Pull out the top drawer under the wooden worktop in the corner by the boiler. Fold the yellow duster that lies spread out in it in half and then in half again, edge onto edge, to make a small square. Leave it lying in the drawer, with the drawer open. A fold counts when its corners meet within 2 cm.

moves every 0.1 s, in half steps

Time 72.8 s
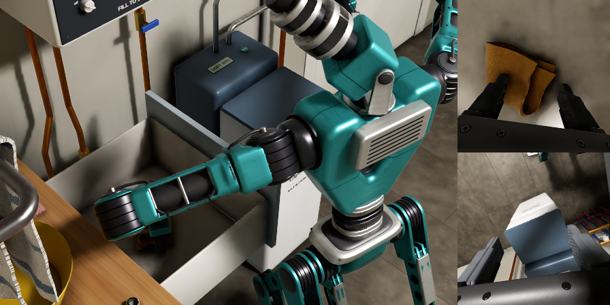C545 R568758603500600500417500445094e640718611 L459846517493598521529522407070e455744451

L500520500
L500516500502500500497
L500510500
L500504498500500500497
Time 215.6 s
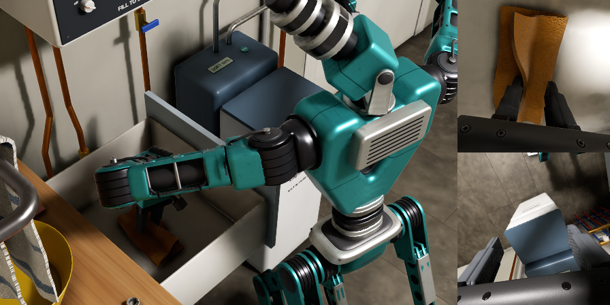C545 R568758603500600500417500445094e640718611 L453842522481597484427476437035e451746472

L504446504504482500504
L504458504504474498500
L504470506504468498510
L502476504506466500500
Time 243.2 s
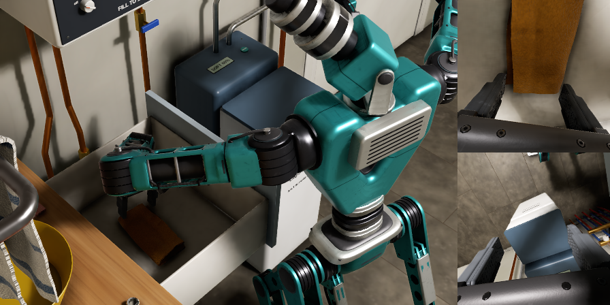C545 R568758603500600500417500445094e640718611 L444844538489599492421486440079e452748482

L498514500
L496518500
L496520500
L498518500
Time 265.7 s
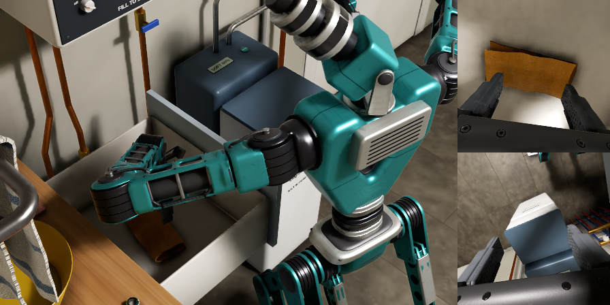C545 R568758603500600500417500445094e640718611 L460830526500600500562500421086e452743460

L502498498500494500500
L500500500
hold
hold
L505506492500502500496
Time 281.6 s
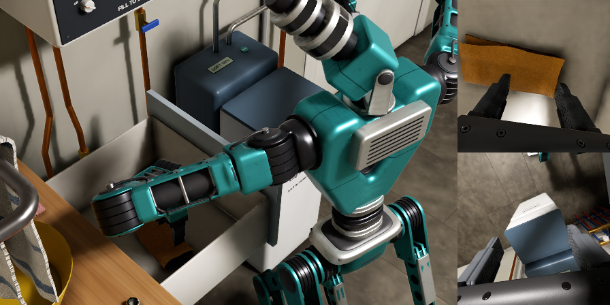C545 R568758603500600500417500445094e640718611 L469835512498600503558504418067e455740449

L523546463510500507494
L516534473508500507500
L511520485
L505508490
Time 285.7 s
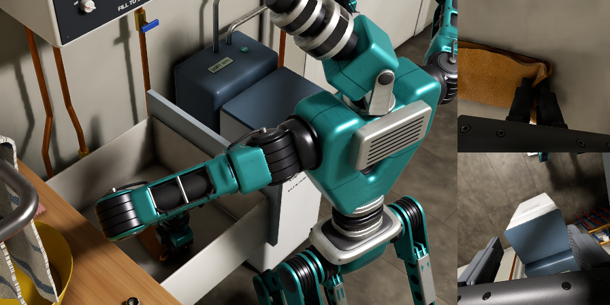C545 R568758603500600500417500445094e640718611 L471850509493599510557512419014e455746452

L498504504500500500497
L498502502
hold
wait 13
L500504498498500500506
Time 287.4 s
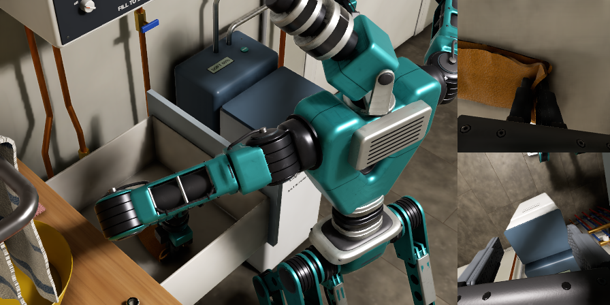C545 R568758603500600500417500445094e640718611 L470850509493599510557512419013e455746452

L502504494498500500513
L505504492
L505504492500500500511
L505504492
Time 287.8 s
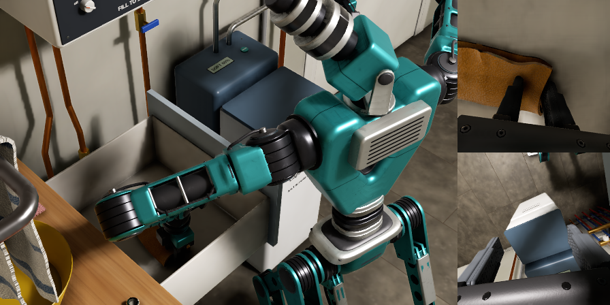C545 R568758603500600500417500445094e640718611 L471850508493599510557512419033e455746452

L505504492500500500507
L505506490
L505504492500500500507
L507504490
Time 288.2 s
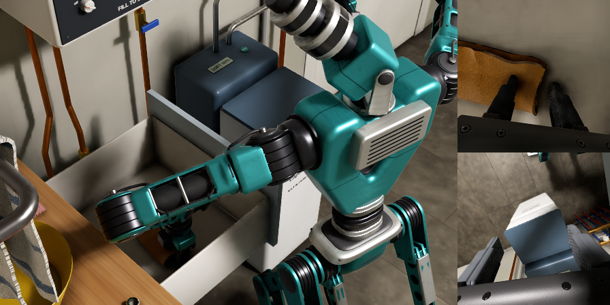C545 R568758603500600500417500445094e640718611 L472850506492599511557513419047e456746451

L505504490498500498506
L507506488
L507506488
hold
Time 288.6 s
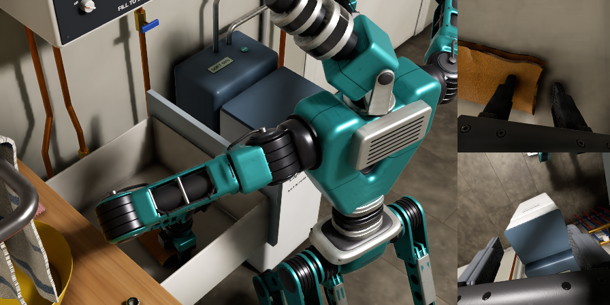C545 R568758603500600500417500445094e640718611 L473850506493599511557513419052e456745450

hold
hold
L505494492
L505480492
L498464506498504500500
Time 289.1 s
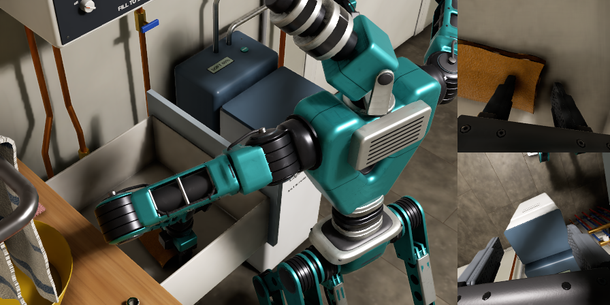C545 R568758603500600500417500445094e640718611 L473848505493599510557512419053e456744449

L491458517498512500500
L482466533496522498500
L475478544492528497500e488498531
L473484550490532497500e485502543
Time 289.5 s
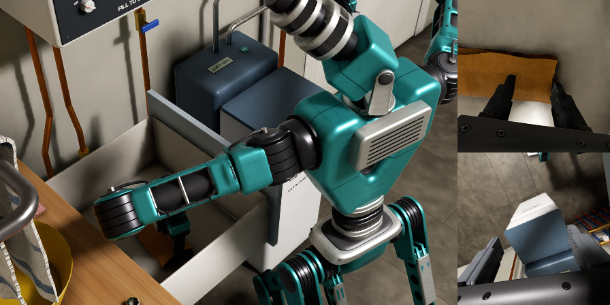C545 R568758603500600500417500445094e640718611 L470841511496600507544508411053e455742451

L473484550492534495500e487502543
L475486546492534495500
L475490540494534498500
L478496535496536500500
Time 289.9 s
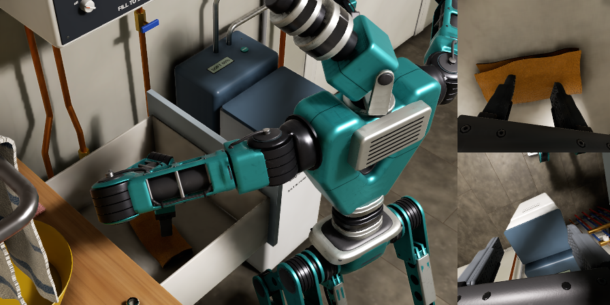C545 R568758603500600500417500445094e640718611 L464838522500600502520502402053e452743460

L480500527498536500500
L482500523498536500500
L485502519498536500500
L485504517500534500500
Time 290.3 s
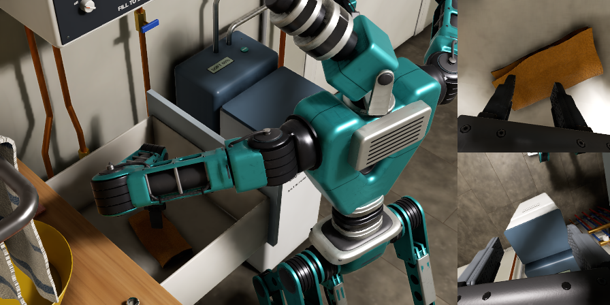C545 R568758603500600500417500445094e640718611 L460838526500600500495500400053e452744465

L485506517500534500500
L485506517500534500500
L487506515500536500500
L487506515500536500500
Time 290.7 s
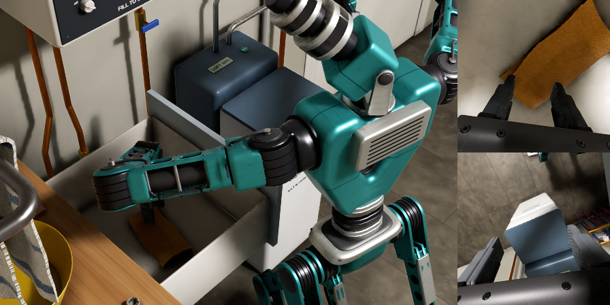C545 R568758603500600500417500445094e640718611 L457839530501600500469500405053e451745469

L485506515500534500500
L487506515500534500500e499498518
L487506515500536500497e499496520
L485506515500536502500
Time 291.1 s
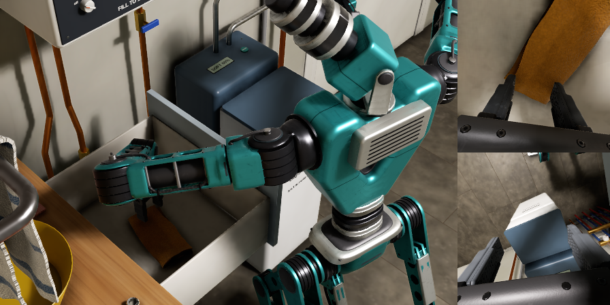C545 R568758603500600500417500445094e640718611 L454841533501600500444500417053e451745473

L487506513500534500500
L487506513500532500500
L489506513500530500500
L491504509500524500500
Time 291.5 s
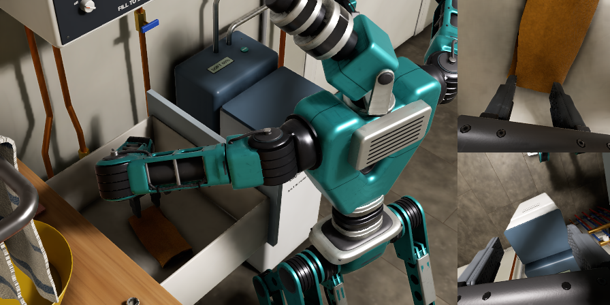C545 R568758603500600500417500445094e640718611 L451842537500600500423500437050e451746477

L494502506500514500500
L498500502500506500500
hold
hold
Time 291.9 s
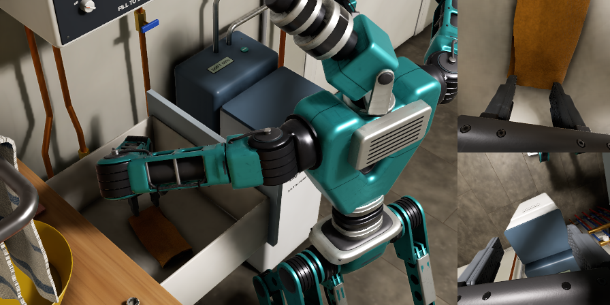C545 R568758603500600500417500445094e640718611 L450842538501600500418500442050e451746477

hold
L500510500
L500520498
L500526498
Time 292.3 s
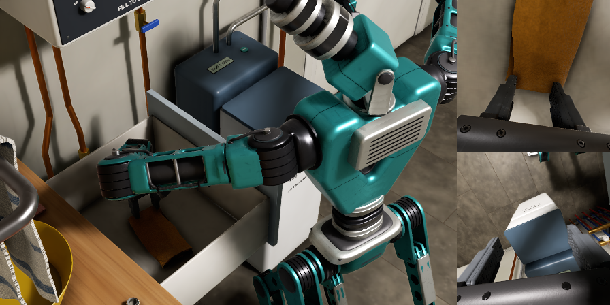C545 R568758603500600500417500445094e640718611 L450845538501600499418500442050e452747478

L500528498
L502526496
L502522498500500502500
L500512500
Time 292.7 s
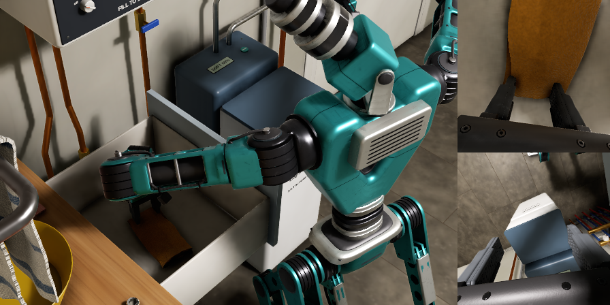C545 R568758603500600500417500445094e640718611 L450850537500600499418500442050e452750479

hold
hold
L502506500500500500497
hold
L504506500500500500496
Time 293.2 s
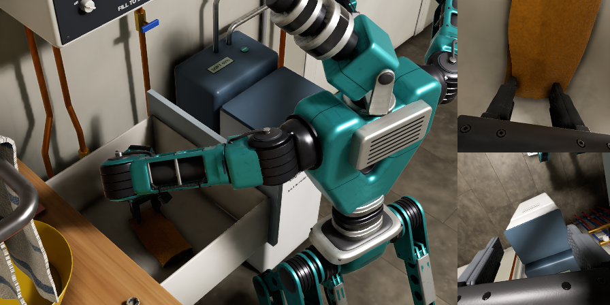C545 R568758603500600500417500445094e640718611 L450850537500600499418499442047e452750480

L504506500500500500496
L506506502
L506506502500500498496
hold
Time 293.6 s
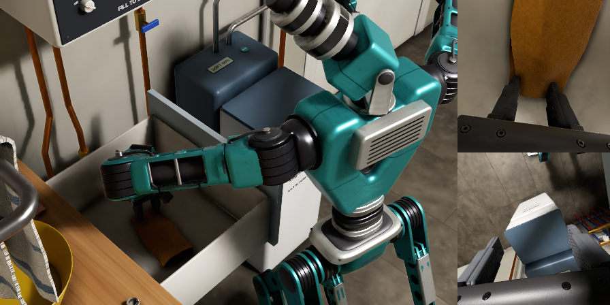C545 R568758603500600500417500445094e640718611 L451850538499600500418499442040e452750480

L504506500500500500496
L506506500
L506506500500500500497
hold
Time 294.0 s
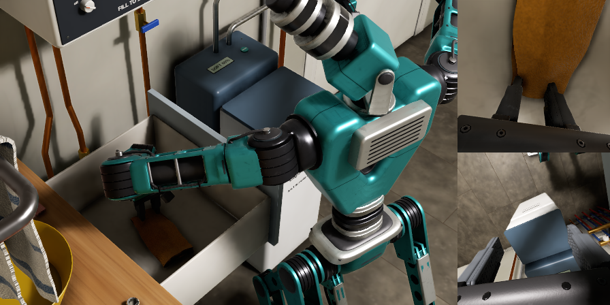C545 R568758603500600500417500445094e640718611 L452850538499600500418499442033e452750480

hold
hold
L502506498502500494500
L502506498505500490500
L502504496511500483500
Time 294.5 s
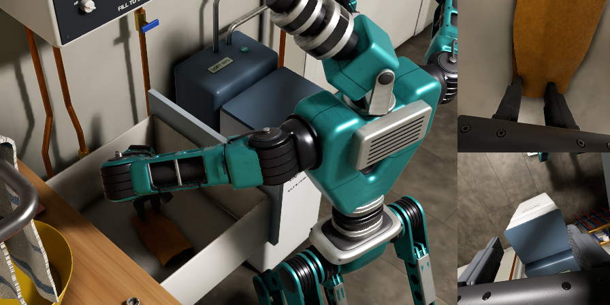C545 R568758603500600500417500445094e640718611 L452850539503600502418503442033e452750479

L502504496516500475500
L500504496518500473500
L500502496518500473500e502504478
L500504496515500479500
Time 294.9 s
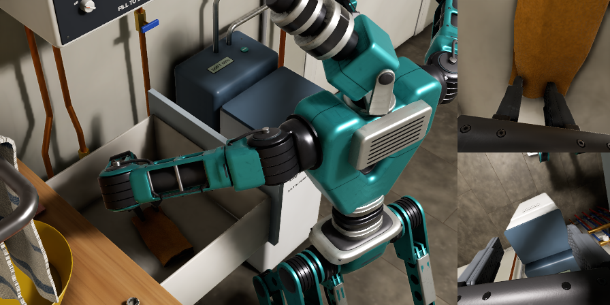C545 R568758603500600500417500445094e640718611 L452849539519597513420523444033e452750474

L500506498509500489500
hold
hold
L500502500500500500500
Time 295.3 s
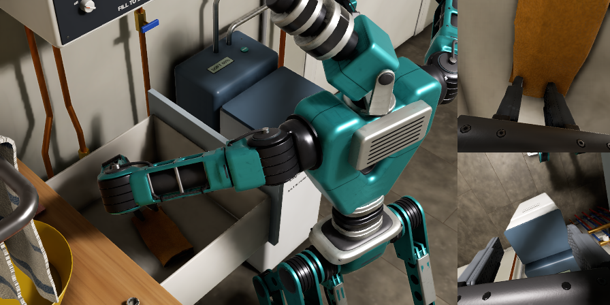C545 R568758603500600500417500445094e640718611 L452848538525595518422531445033e453751472

hold
hold
hold
hold
L500498500498500504500
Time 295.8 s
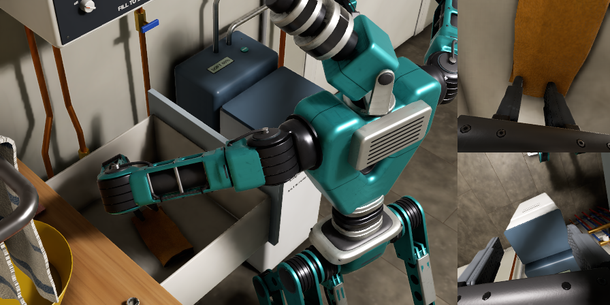C545 R568758603500600500417500445094e640718611 L452848538525595518422531445033e453751472

L500490500493500508504
L500478496489494513500
L502470494485488519508
L505470492485480517500
